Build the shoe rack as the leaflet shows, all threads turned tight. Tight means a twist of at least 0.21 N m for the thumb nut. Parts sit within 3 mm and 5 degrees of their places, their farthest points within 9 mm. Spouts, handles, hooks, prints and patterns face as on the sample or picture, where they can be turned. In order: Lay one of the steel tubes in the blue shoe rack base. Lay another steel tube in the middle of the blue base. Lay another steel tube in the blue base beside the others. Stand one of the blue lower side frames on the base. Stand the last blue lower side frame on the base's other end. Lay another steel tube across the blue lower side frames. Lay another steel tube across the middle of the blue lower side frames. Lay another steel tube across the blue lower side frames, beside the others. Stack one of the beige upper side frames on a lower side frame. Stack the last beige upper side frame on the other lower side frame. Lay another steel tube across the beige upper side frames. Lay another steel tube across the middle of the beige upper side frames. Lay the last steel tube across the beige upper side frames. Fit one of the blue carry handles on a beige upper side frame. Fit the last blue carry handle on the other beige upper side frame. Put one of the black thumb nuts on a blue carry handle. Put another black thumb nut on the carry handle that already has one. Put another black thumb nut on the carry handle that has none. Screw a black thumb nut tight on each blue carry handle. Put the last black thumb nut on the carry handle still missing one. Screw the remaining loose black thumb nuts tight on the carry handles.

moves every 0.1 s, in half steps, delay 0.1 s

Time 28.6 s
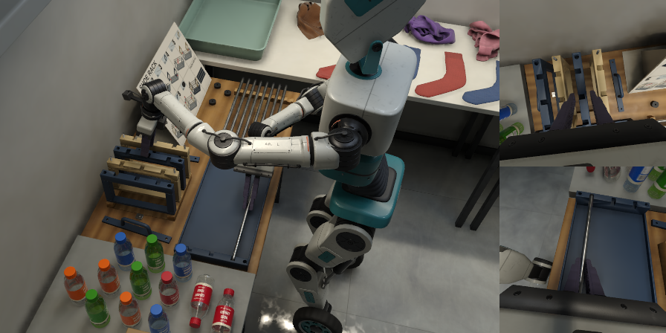C548 R519859517489585449402500522012e578811605 L434818545481598505522499597037e500755488

R500502497
hold
R500502497500500500510
R500500497500500500506
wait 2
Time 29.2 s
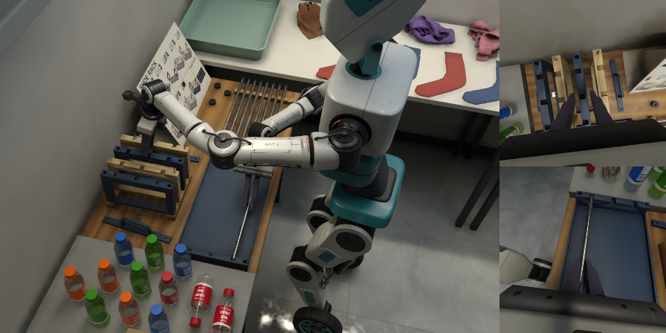C548 R519859517489585449402500522012e578811605 L434818545481598505522499597037e500755488

hold
hold
R500498500
R500484500
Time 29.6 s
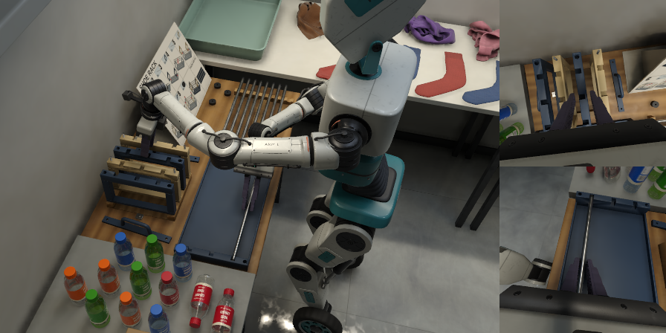C548 R519859517489585449402500522018e578811605 L434818545481598505522499597037e500755488

R501470504
R507464526
R513466553
R518476578e528504558
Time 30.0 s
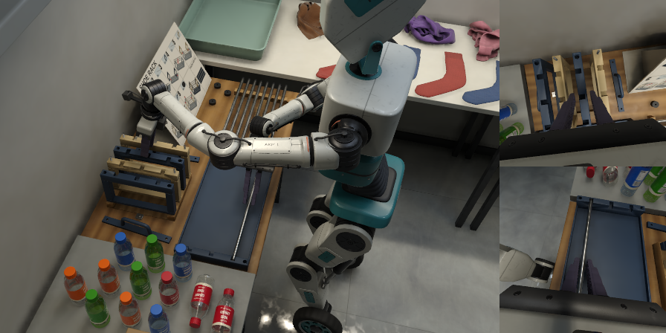C548 R521851522489585449402500522018e579810610 L434818545481598505522499597037e500755488

R524488593
R528494601
R527494602
R527494599
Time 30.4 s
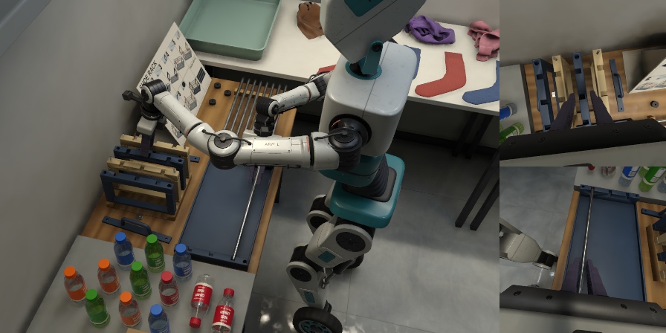C548 R526849544488585449402500522018e588810627 L434818545481598505522499597037e500755488

R527494599e553486568
R527494602e554484564
R527494602
R525494601
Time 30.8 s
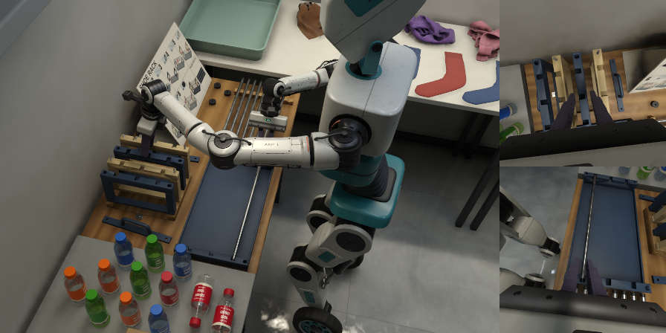C548 R532848566488585449402500522018e601806642 L435818545481598505522499597037e500755488

R527494599
R528494601
R527496602
R527498599
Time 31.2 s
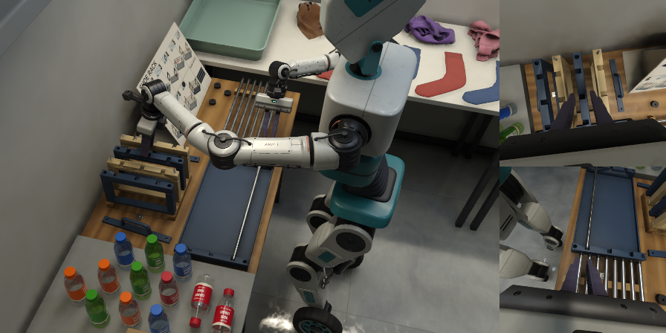C548 R538846588488585449402500522018e614797654 L434818545481598505522499597037e500755488

R527498599
R527500602
R527500602500502500500
R526500598
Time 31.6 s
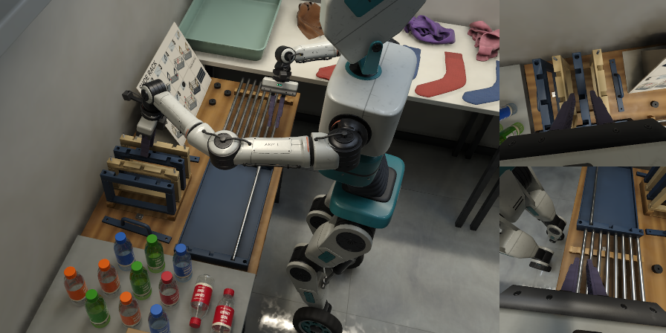C548 R544846611488585449403500523018e625787662 L434818545481598505522499597037e500755488

R523502589
R517514568
R512524543
R507530520
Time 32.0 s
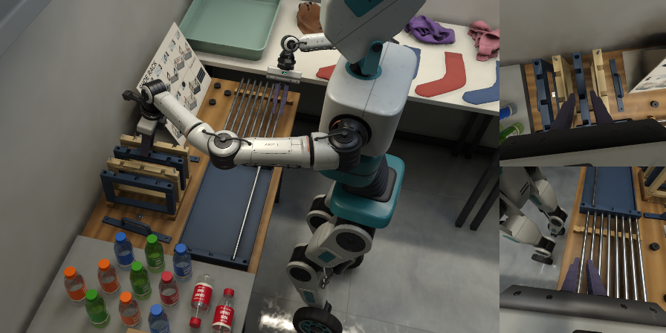C548 R548849626488585449403500523018e631782664 L434818545481598505522499597037e500755488

R503528506501500499500
R500516500
hold
R500500500
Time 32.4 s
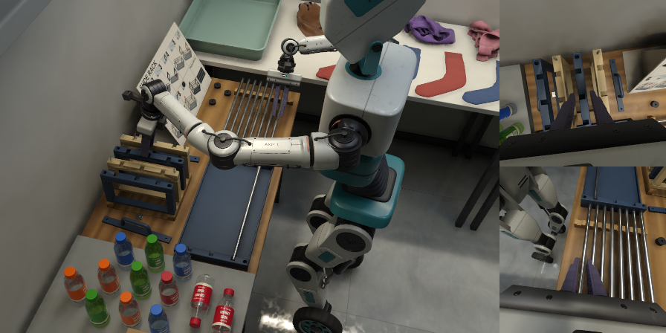C548 R549852627488585449403500523018e631783664 L434818545481598505522499597037e500755488

hold
R499502499
R497510497e499512493
R497520497500498500500
R499524499
R499526499
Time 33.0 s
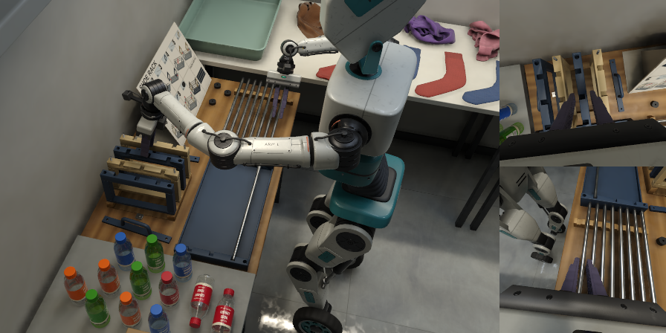C548 R548855626489585449402500522018e630786662 L434818545481598505522499597037e500755488

R500526500
R500522500
R500512500
hold
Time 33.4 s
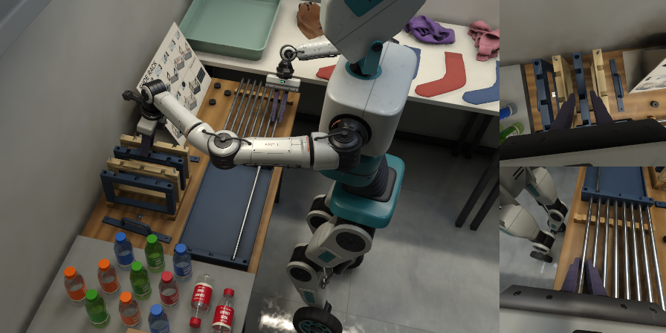C548 R548860626489585449402500522018e629788661 L434818545481598505522499597037e500755488

hold
R500500500500500500482
hold
hold
hold
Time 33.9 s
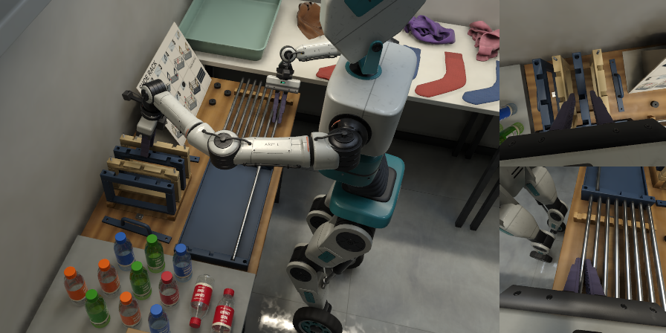C548 R548860626489585449402500522012e629788661 L434818545481598505522499597037e500755488

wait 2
R500484500
R497466497
R494456487
R486452469
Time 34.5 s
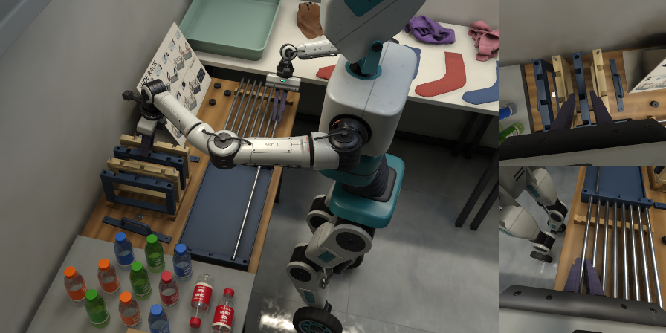C548 R547854625489585449402500522012e629786662 L434818545481598505522499597037e500755488

R475456442
R465466419500500500500
R460482407
R456492403
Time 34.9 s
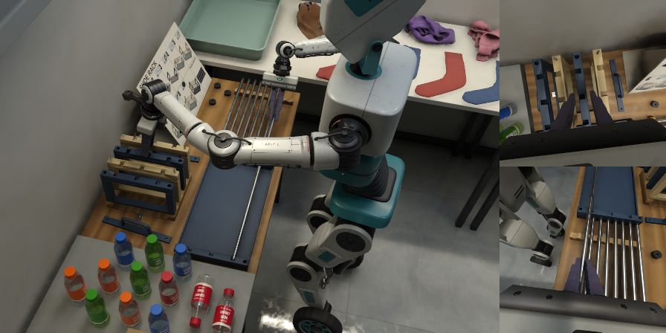C548 R542847612489586450402500522012e621790660 L434818545481598505522499597037e500755488

R455498401
R457500401
R457500401501500501500
R457500401e431536446
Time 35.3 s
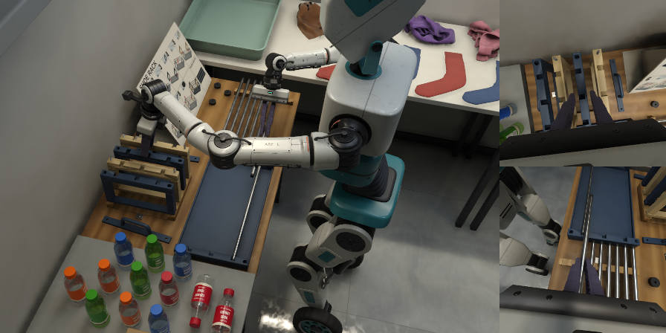C548 R532847590489586450402501522012e606799652 L434818545481598505522499597037e500754488

R456500403e431532441
R457500404e433524440
R457498401500500500500e433518437
R457498401
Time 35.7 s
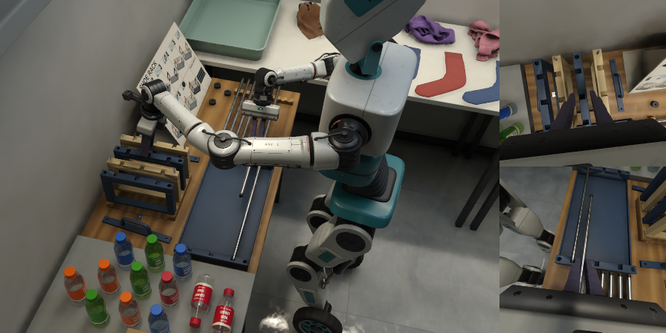C548 R523847568489586450402500522012e591804638 L434818545481598505522499597037e500754488

R457500401
R457500404
R456498403501500501500
R457498401
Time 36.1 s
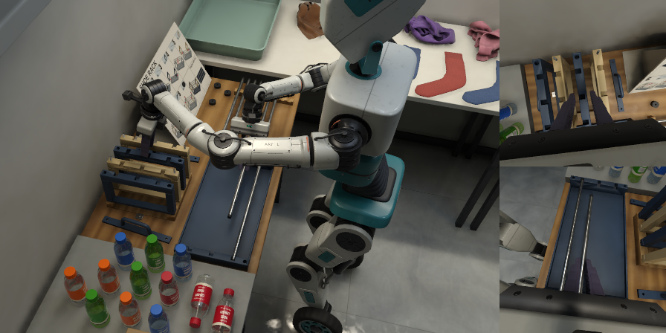C548 R512847544490587451402501521012e577804622 L434818545481598505522500597037e500755488

R460498404e451490418
R461500411e461488420
R469508429e470488436
R479516452e481492455
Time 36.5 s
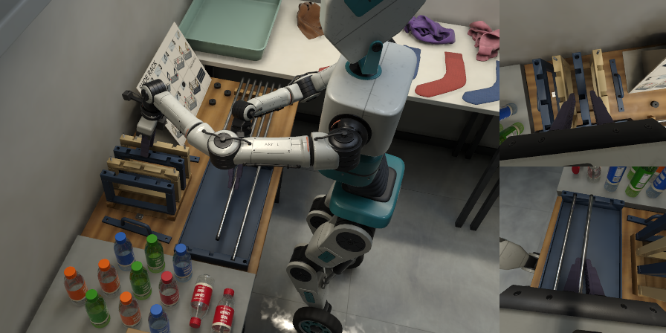C548 R504847526490587451402501521012e567801606 L434818545481598505522499597037e500754488

R487522477
R496522493
R500516500500500500500
hold
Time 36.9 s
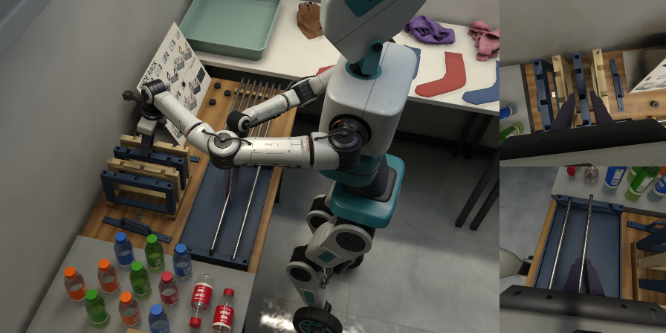C548 R502852521489587451402500522012e567802602 L434818545481598505522499597037e500755488

hold
hold
R501508501
R501518501503502500500
R500520500
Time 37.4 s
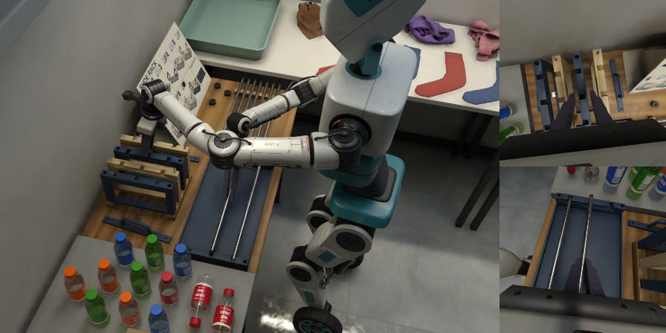C548 R502854522489587452402500522012e567802602 L434818545481598505522499597037e500755488

R499516499500500500500
R499510496
R499504496
R499504496499500501500
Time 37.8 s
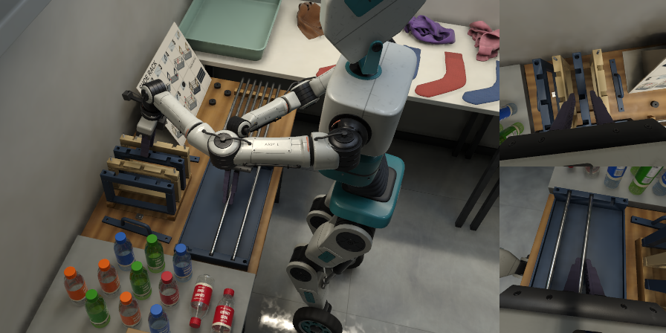C548 R502857521489587452402500522012e567802601 L434818545481598505522499597037e500755488

R499508496496500501500
R500510497496500501500
R500510497
R500506497499500501500
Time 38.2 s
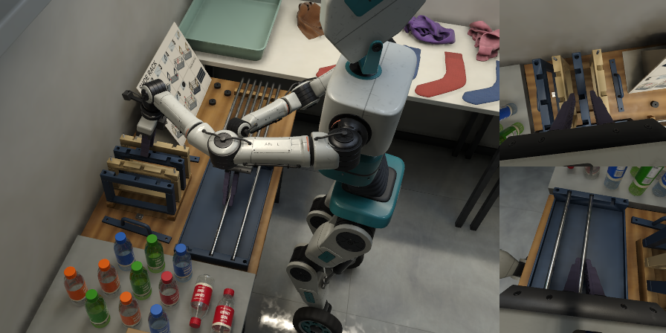C548 R502858521489586450402500522012e568803602 L434818545481598505522499597037e500755488

hold
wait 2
R500500497500500500510
R500500497500500500506
hold
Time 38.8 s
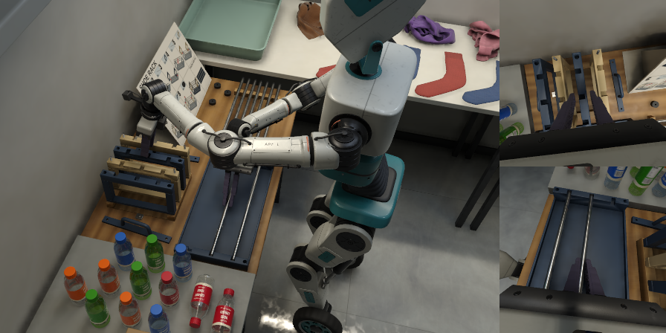C548 R502859521488585449402499522013e569804602 L435818545481598505522499597037e500755488

hold
R500498500
R500484500
R501470504
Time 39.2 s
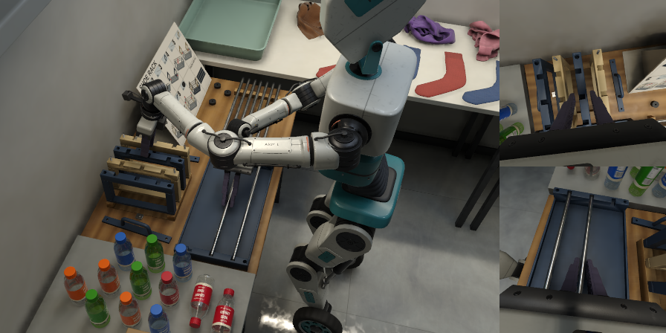C548 R502857520488585449402499522018e568803602 L434818545481598505522499597037e500755488

R509464525
R518466551
R528478577e529512563
R534490593e543516572
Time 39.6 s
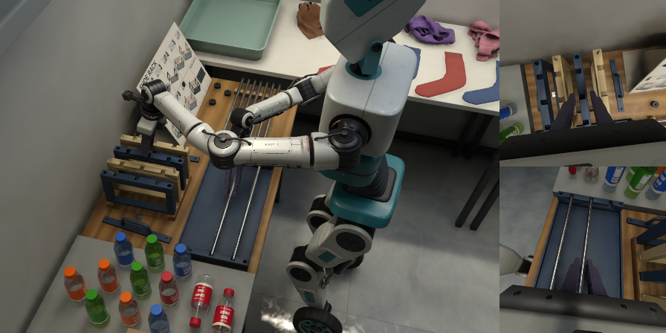C548 R506851531488585450402499522018e572804612 L434818545481598505522499597037e500754488

R537494598e547512576
R537494598500500497500e547504576
R537492598e550498574
R538492600e553494571
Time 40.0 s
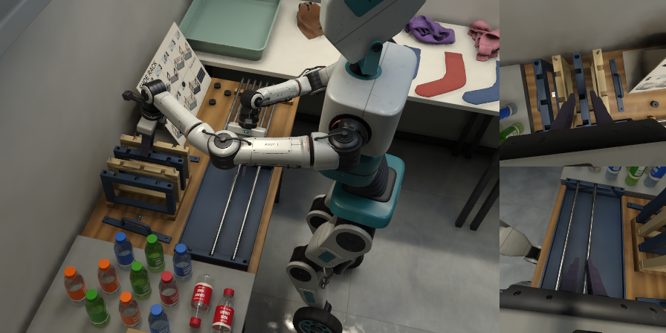C548 R514849552488586450403500522018e582806628 L434818545481598505522499597037e500755488

R537494598e556490568
R535494600e557486564
R537494598
R537494598
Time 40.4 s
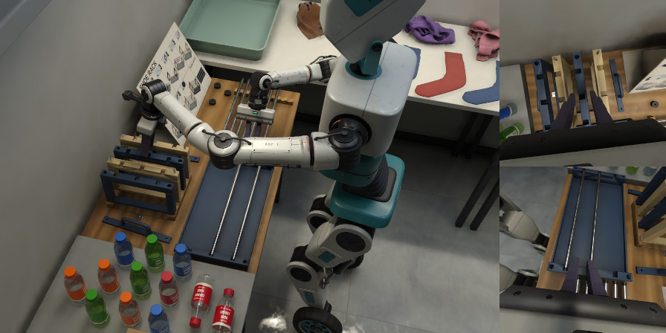C548 R522847574488585450403500522018e595803643 L434818545481598505522499597037e500754488

R537496598
R535496600500500500500
R537496598
R537496598
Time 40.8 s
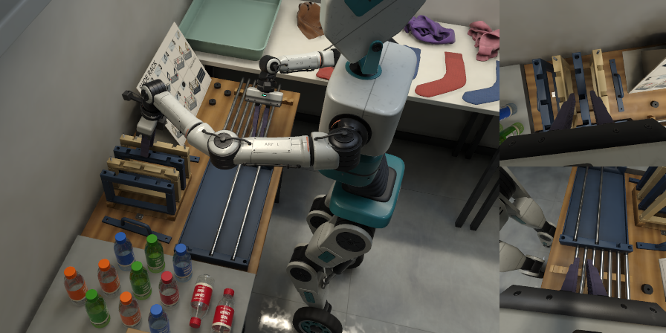C548 R530846596488585449403499522018e609796654 L434818545481598505522499597037e500754488

R537500598
R534500598
R534500595e547472522
R533502588
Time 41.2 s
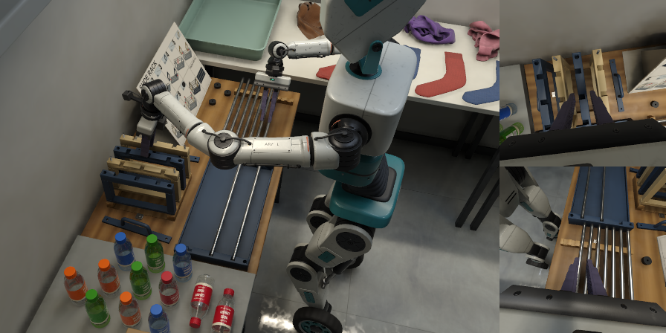C548 R538846618488585449403499522018e621788661 L434818545481598505522499597037e500755488

R525514567
R515524543
R507530520
R503526506
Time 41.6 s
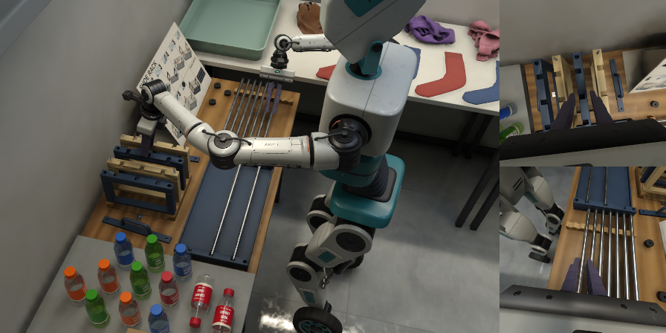C548 R542850628488585449403500522018e625786663 L434818545481598505522499597037e500755488

R501516499
hold
R500502500
hold
L500502500
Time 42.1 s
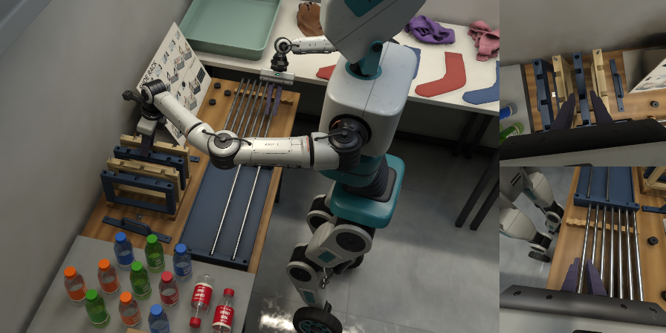C548 R542852628488585449403500522018e625787662 L434818545481598505522499597037e500755488

L499510499
L499522499499500501500
R499510499 L499530499
R496520498 L500534500
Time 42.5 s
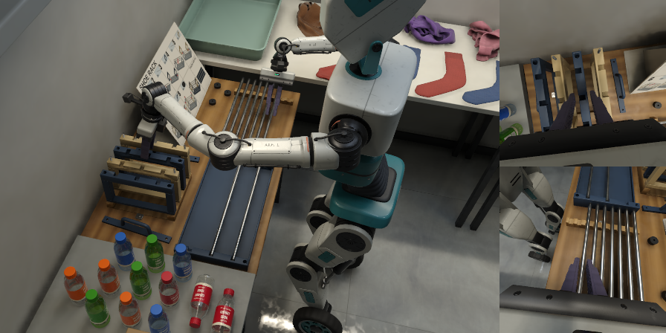C548 R542853628488586450403500522018e624788662 L434822544481598504522500597037e500756488

R499526499 L500536500
R499526499 L500536500
R500524500 L500530500
R501522501 L500526500
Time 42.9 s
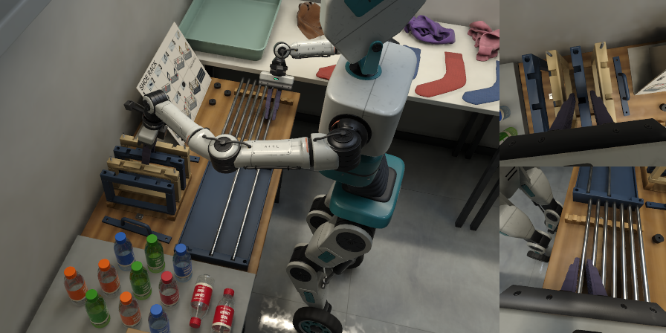C548 R541859628488585449403500522018e624790661 L434830544481598504522500597037e500760488

L500516500
R500504500
hold
R500500500499500499482 L500498500500500500463
hold
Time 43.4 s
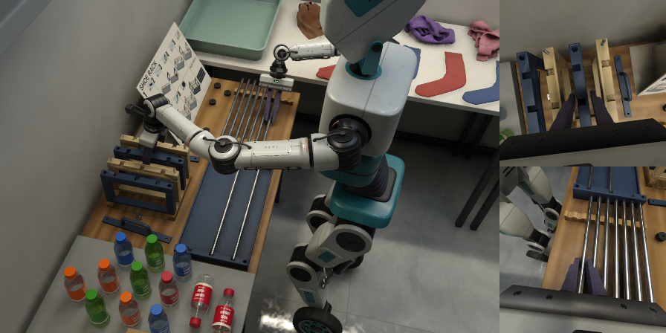C548 R542860628489585449403500522018e623790660 L434832544481598504522500597037e501761489

L500500500
hold
hold
hold
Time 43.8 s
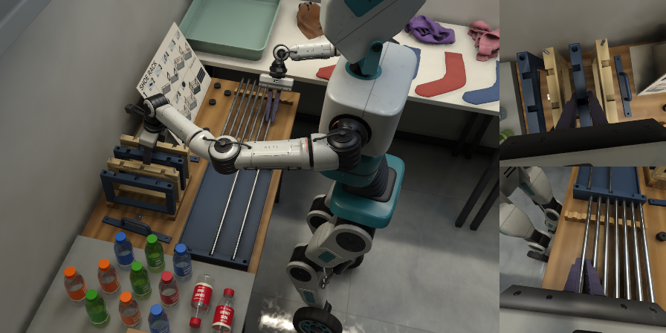C548 R542860628489585449403501522012e623790660 L434832544481598504522500597023e501761489

hold
hold
R500484500
R497468497
R490460485501500501500
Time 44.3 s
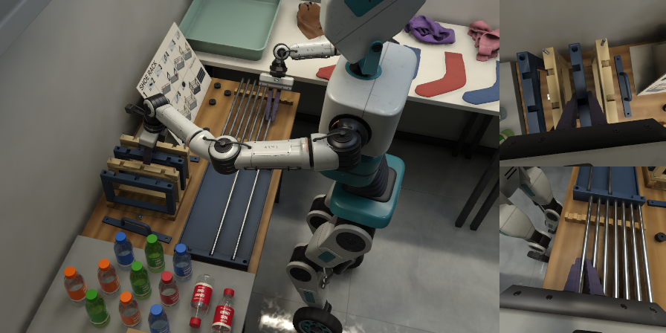C548 R541856627489585449403500522012e623789661 L434832544481598504522500597023e501761489

R479460465500500503500
R467468439500500503500
R455480417500500503500
R449490406500500503500
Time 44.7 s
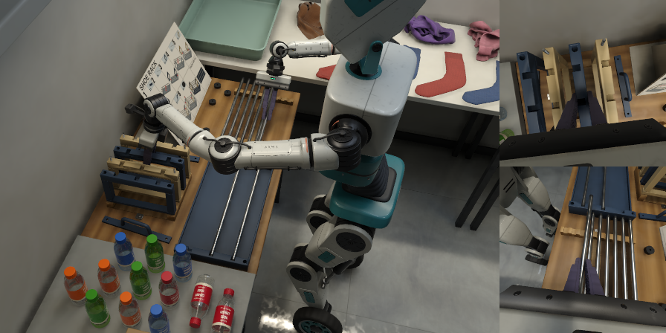C548 R534850615487585450403499522012e618791659 L434832544481598504522500597023e501761489

R446494406501500504500
R447496405
R447496405501500504500
R447496405501500504500e436530450
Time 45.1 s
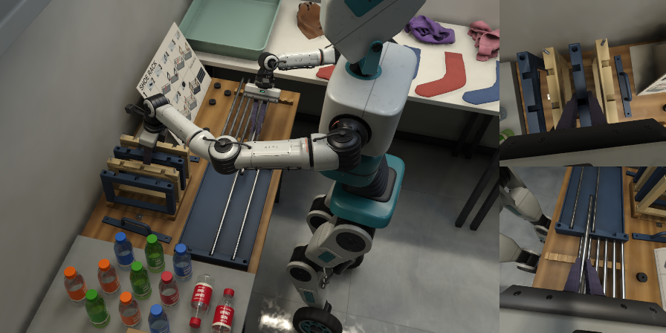C548 R523849594485586451403496522012e604798652 L434832544481598504522500597023e501761489

R447496405501500504500
R447496405501500504500
R447498408501500504500
R449496406501500504500
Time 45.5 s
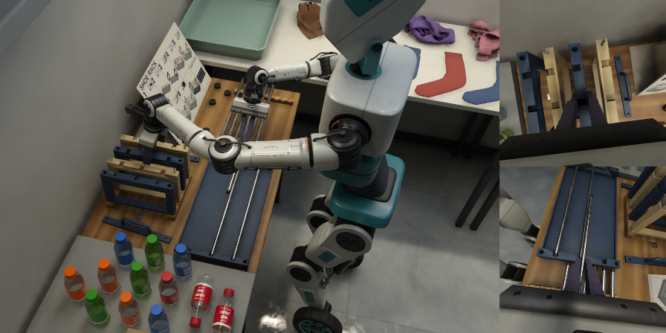C548 R511849573483586452403493522012e589802639 L434832544481598504522500597023e501761489

R447496405
R447496405501500504500
R447496405501500504500e443498425
R447496405501500504500e445494420
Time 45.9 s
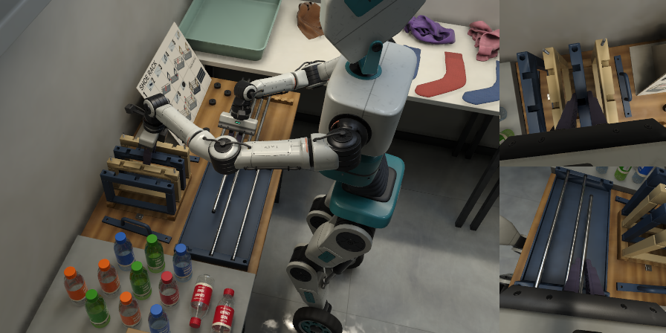C548 R498848550482586453403491521012e575802624 L434832544481598504522500597023e501761489

R447496405501500504500e448486421
R448496409501502504500
R451498415501502504500
R460504431501500504500
